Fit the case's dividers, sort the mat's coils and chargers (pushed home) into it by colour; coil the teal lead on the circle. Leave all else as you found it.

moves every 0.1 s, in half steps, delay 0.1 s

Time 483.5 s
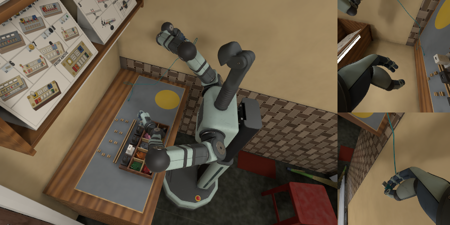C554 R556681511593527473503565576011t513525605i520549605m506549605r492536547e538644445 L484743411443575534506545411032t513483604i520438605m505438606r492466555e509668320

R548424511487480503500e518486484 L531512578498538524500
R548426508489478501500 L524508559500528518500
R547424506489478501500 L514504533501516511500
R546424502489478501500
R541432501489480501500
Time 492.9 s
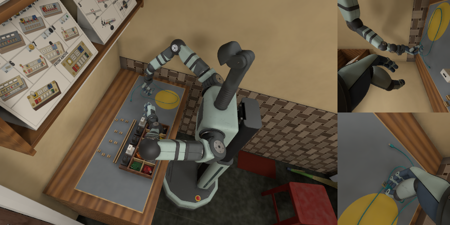C554 R495786501549584475428555543011t514525605i520549605m506549605r492536547e533675496 L490745428442565548475542413032t513483604i520438605m505438606r492466555e502676333

R547510528511562496500
R552502522512560495500
R555498515512558495500
R560500509514556493500
R567500504513552490500
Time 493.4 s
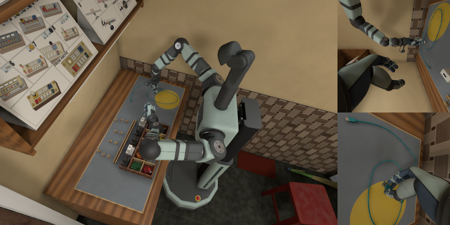C554 R507789507533585460467550580011t514525605i520549605m506549605r492536547e538677502 L490745428442565548475543413032t513483604i520438605m505438606r492466555e502676333

R568500499515550489500
R569502495515550489500
R570502491514550486500
R571502486513548485500
R570504485513548485500
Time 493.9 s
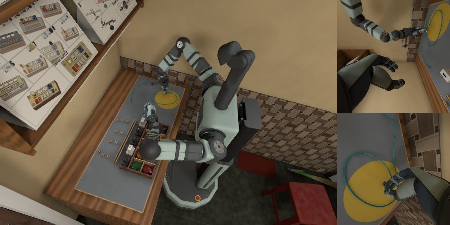C554 R526790506524588458515539591011t514525605i520549605m506549605r492536547e541676505 L490745428442565548475543413032t513483604i520438605m505438606r492466555e502676333

R568502484513550485500
R565500481514552483500
R555502481519558487500
R538508482523560491500
R509512486531556497500
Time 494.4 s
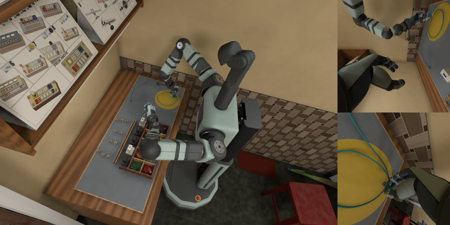C554 R542791502515592463562521575011t514525605i520549605m506549605r492536547e542680507 L490745428442565548475542413032t513483604i520438605m505438606r492466555e502676333

R481516492537548505500
R464520493538538508500
R459524497533528507500
R464524499526518506500
R473520498520510504500
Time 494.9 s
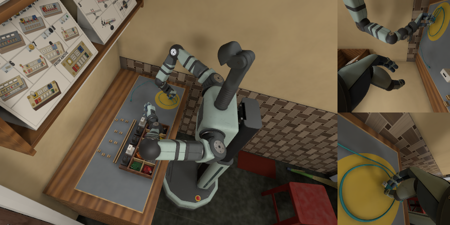C554 R535797502502600491586503551011t514525605i520549605m506549605r492536547e533687500 L490745428442565548475543413032t513483604i520438605m505438606r492466555e502676333

R483512499513506503500
R493506499507504504500
R497502500
Rt499512497
hold
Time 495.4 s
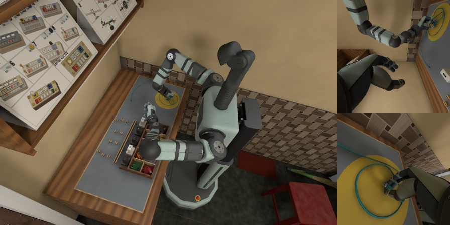C554 R531800502499600500588501548011t514525605i520549605m506549605r492536547e528691496 L490745428442565548475543413032t513483604i520438605m505438606r492466555e502676333

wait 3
R501498498
hold
hold
Rt500506499i500498500m499496499
Rt501500500i500499500m500499500
Rt500499500i500501500m500501500
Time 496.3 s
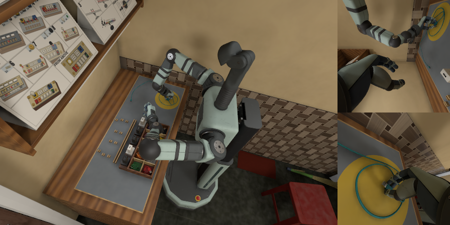C554 R531800502499600500588501548012t513524605i521549606m505549605r492536547e528691496 L490745428442565548475543413032t513483604i520438605m505438606r492466555e502676333

hold
Rt499500500i500502500m500501500
Rt500499500i500502500m500501500
Rt500495500i500505500m500506500
Rt500493500i500509500m500510500r500499504
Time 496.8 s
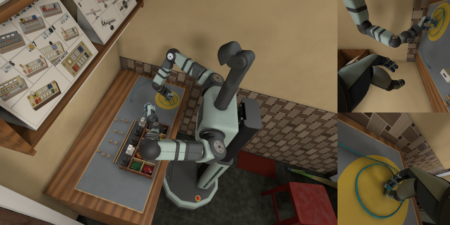C554 R531800502499600500588501548016t513522605i521551606m506551605r492536547e528691496 L490745428442565548475543413032t513483604i520438605m505438606r492466555e502676333

Rt500494499i500510500m500510500r500498505
Rt499498499i499507500r500498506
Rr500499505
Rr500500504
hold
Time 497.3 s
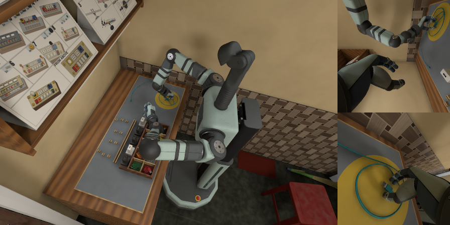C554 R531800502499600500588501548032t513517604i520562606m506562605r492533554e528691496 L490745428442565548475543413032t513483604i520438605m505438606r492466555e502676333

hold
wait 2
R501484498
R501462498
R498440499501490498500
R491424498501474498500e511442496
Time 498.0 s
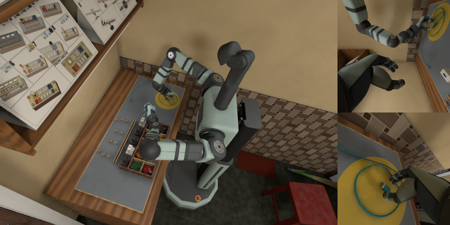C554 R531796502499600500588501548033t512517604i520562606m506562605r492534555e529688496 L490745428442565548475543413032t513483604i520438605m505438606r492466555e502676333

R484426497502456501500
R478446498502438501500
R473462498503426500500
R470470498501424498500
R471472497501424498500
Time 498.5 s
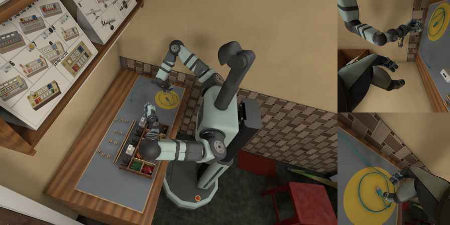C554 R525780502499600500557501582033t512517604i520562606m506562605r492534555e530674492 L490745428442565548475543413032t513483604i520438605m505438606r492466555e502676333

R473472498502424501500e512472495
R473472498502424501500e522472508
R474472499502424501500e531472518
R473472498502426501500e544472531
R473472501502426501500
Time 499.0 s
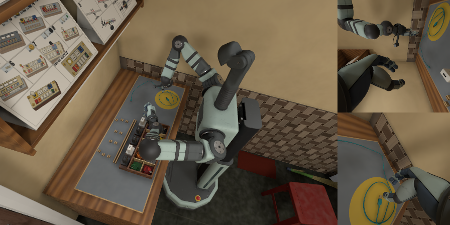C554 R517773502500600500487500599033t512517604i520562606m506562605r492534555e535665492 L490745428442565549475543413032t513483604i520438605m505438606r492466555e502676333

R476472501503430500500
R479476501503440500500
R484482500502452501500
R490486499502466501500
R493490499500478500500
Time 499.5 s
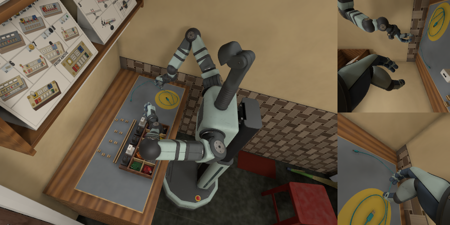C554 R510767502499600500433499574033t512517604i520562606m506562605r492534555e554661506 L490745428442565549475543413032t513483604i520438605m505438606r492466555e502676333

R496494499500488500500
R500496497500494500500
hold
hold
hold
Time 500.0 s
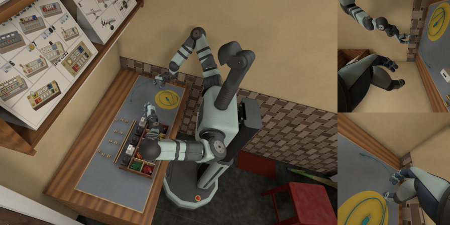C554 R509766502499600500425500566033t512517604i520562606m506562605r492534555e561662510 L490745428442565548475543413032t513483604i520438605m505438606r492466555e502676333

Ri500501500
Rt500494501i499508501m499493497
Rt500484502i496518501m498482483
Rt501477500i496521500m499476467
Rt500479498i495519497m501483463
Ri496510497
Rt500494498m501498491
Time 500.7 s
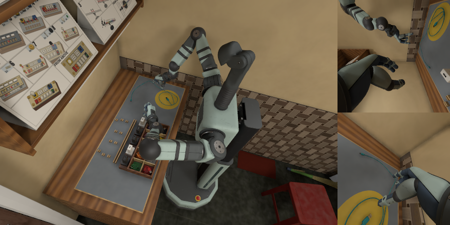C554 R509766502499600499425500566053t513496605i515584606m505537574r492534555e561662510 L490745428442565548475543413032t513483604i520438605m505438606r492466555e502676333

Rm500500497
hold
R490504497501494498500t500507501i500497501
R468512492501486498500t500510498i500493502m500500499
R443522487500476500500t500513493i500490498
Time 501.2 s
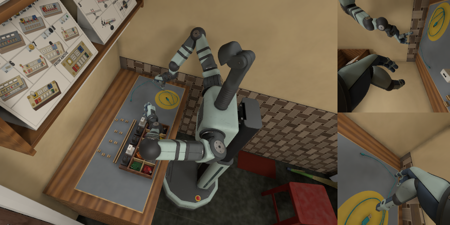C554 R508766502500600500424500565059t513491603i513588604m505537563r492534555e560662510 L490745428442565548475542413032t513483604i520438605m505438606r492466555e502676333

R422530482502464501500t500512488i500489493
R410536480502458501500t500511489i500490488
R406538479500456500500t500510493i500491489e448546493
R406538479500456500500t501510497i501491493
R407538477500456503500i501491497
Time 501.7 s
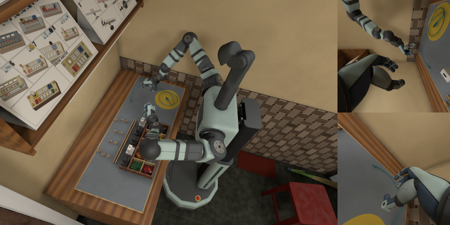C554 R487775498500600500407500537030t513511592i513570595m505536562r492534555e549671508 L490745428442565548475542413032t513483604i520438605m505438606r492466555e502676333

R413536477500460503500t501505499i501491499
R423534480499466502500t500502500i500495500
R442532485499474502500i501495500
R466532490500482500500
R484528494502490501500t500501500i500497500
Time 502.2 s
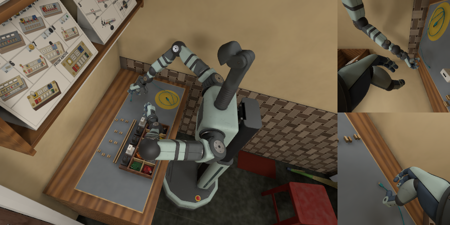C554 R464786493500600500400500503017t514518591i514559592m505536562r492534555e534683501 L490745428442565548475543413032t513483604i520438605m505438606r492466555e502676333

R493522496t501503500
R498516499499500502500t500500499i500498499
R501508498t500503499i501496499m500500498r500500499
Rt500502500i500501500m500501500r500500501
Rt500502500i500499500m500501500r499500500
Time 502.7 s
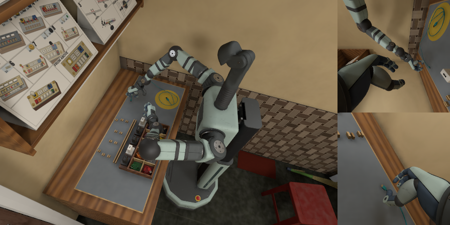C554 R462792493499600500400499499013t514520590i515555591m505536562r492534555e531689499 L490745428442565548475543413032t513483604i520438605m505438606r492466555e502676333

Ri499502500m500500501r500500501
Ri500501500
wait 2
R496514499
R489530501
R487538500
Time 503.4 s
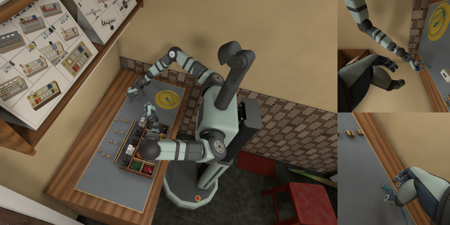C554 R461794493499600500400499499012t514522590i515557591m505537562r492534556e531690499 L490745428442565548475543413032t513483604i520438605m505438606r492466555e502676333

R490536499
R497532500
R501528498
R503516497
hold
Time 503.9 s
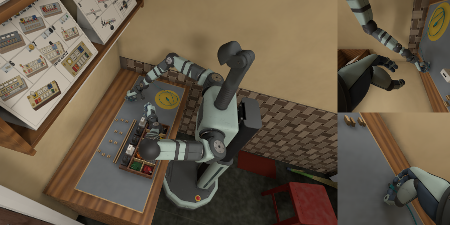C554 R459803493500600500400499499012t514522590i515557591m505537562r492534556e528699496 L490745428442565548475543413032t513483604i520438605m505438606r492466555e502676333

R501498498
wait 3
R503500500
hold
R503500497
hold
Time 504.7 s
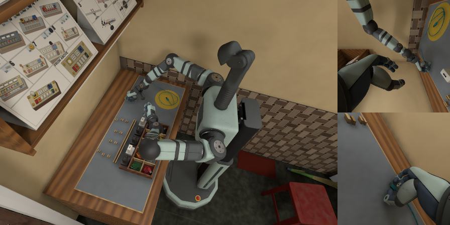C554 R459804493499600500400499499012t514522590i515557591m505537562r492534556e528700496 L490745428442565548475543413032t513483604i520438605m505438606r492466555e502676333

hold
R501498498
hold
Rt500501500i500499500
Rt500505500i500495500
hold
Ri500495500
Ri501495500
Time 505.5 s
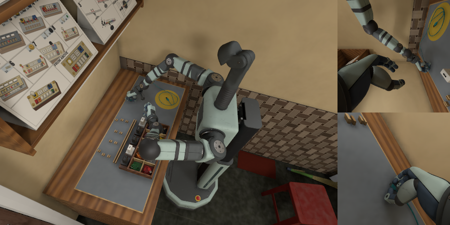C554 R459804493499600500400499499006t514526590i515553591m505536562r492534556e528701496 L490745428442565548475543413032t513483604i520438605m505438606r492466555e502676333

Ri500495500
Rt500502500i500495500
Ri500495500
Rt500499500i500499500
R503500500t501501499i501498498m500500499r500500499
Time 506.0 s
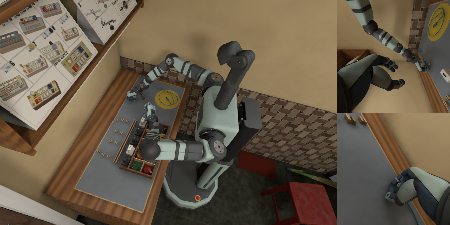C554 R459804493499600500400499499002t514527591i515547592m505536562r492534556e528701496 L490745428442565548475543413032t513483604i520438605m505438606r492466555e502676333

R503502500t501504498i501496497m500500497r500500497
hold
Rt500505498i500495498m500500497
R503500497m500500497r500500498
Ri501495498r500500498
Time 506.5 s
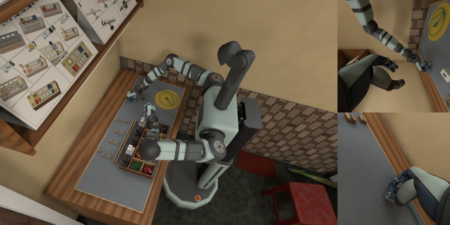C554 R459805493499600500400499499001t515528590i515547592m505537559r492534553e528701496 L490745428442565548475543413032t513483604i520438605m505438606r492466555e502676333

Rm500500497r500500498
hold
Rm500500498r500500498
Rm500500498r500500498
hold
Rm500501498r500501498
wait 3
Rr500501499
hold
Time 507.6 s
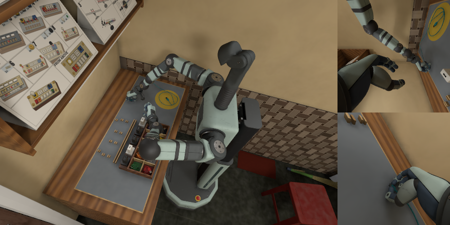C554 R459805493499600500400499499002t514528590i516547592m505538553r492535547e527701496 L490745428442565548475543413032t513483604i520438605m505438606r492466555e502676333

hold
R504498495
R505496494501498498500
R506488490503496500500
R507480485503494500500
R514472483501492498500
R522468480501488496500
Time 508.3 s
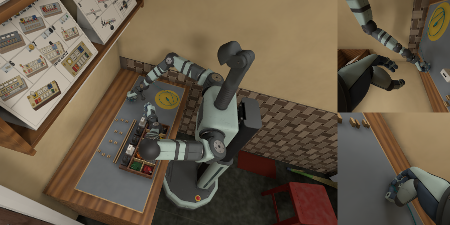C554 R460803492500600501400500496002t514528590i516547592m505538553r492536547e527698496 L490745428442565548475543413032t513483604i520438605m505438606r492466555e502676333

R527468481501484496500
R534470484499480494500
R539472488497476495500
R543476489495472493500
R546478492496472492500
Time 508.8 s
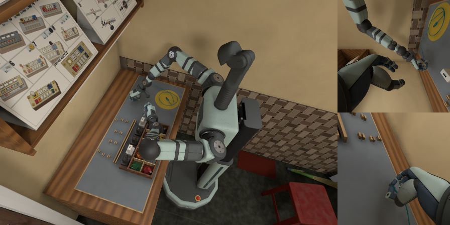C554 R468795487504600501402504479002t514528590i516547592m505538553r492536547e531688499 L490745428442565549475543413032t513483604i520438605m505438606r492466555e502676333

R548480493495472491500
R549482494495470491500
R551482498496470492500
R552482497496470492500
R554482495498470490500
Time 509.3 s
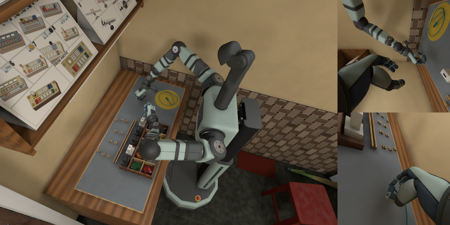C554 R481790486512599498412510453002t514528590i516547592m505538553r492536547e536682502 L490745428442565548475543413032t513483604i520438605m505438606r492466555e502676333

R554484495498468490500
R555486496498468490500
R557486498498468493500e513486506
R557484498499468494500
R559486497498468496500
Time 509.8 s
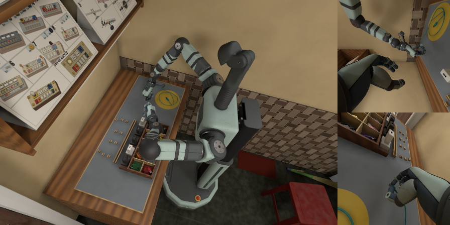C554 R496786485520598501431514429002t514528590i516547592m505538553r492536547e540676504 L490745428442565548475543413032t513483604i520438605m505438606r492466555e502676333

R561486496497466497500
R561488496497468500500
R562488497496468505500
R562490497494468508500t501504499i501494496
R562492497492470509500
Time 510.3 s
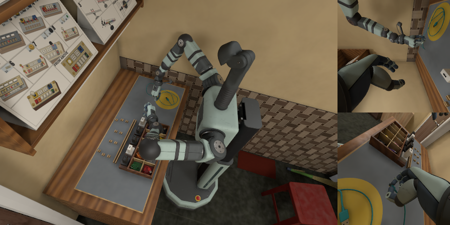C554 R512782485519598504456512411002t514528590i516547592m505538553r492536547e544670504 L490745428442565548475543413032t513483604i520438605m505438606r492466555e502676333

R554492498492474509500
R545494499492478509500
R533496498492486506500
R520496498495492503500
R510498498
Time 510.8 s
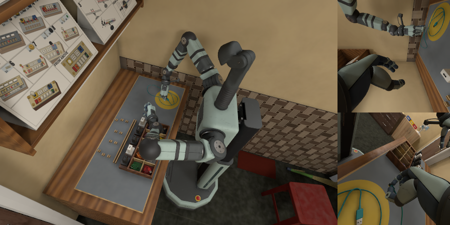C554 R525781485510600499477501403002t515527591i516546591m505538553r492536547e548668506 L490745428442565548475543413032t513483604i520438605m505438606r492466555e502676333

Rt500505498i501496498
hold
hold
hold
R508498499500498500500
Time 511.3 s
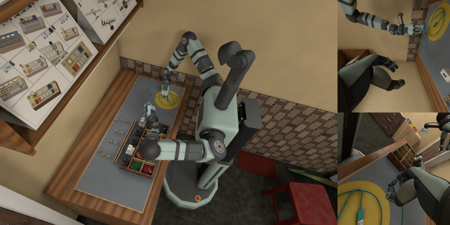C554 R526781485510600498478500402002t515527591i516546591m505538553r492536547e548668506 L490745428442565548475543413032t513483604i520438605m505438606r492466555e502676333

R518498500498496499500
R531498500498496496500
R544500500498494493500
R557500501496490489500
R565500500497488487500
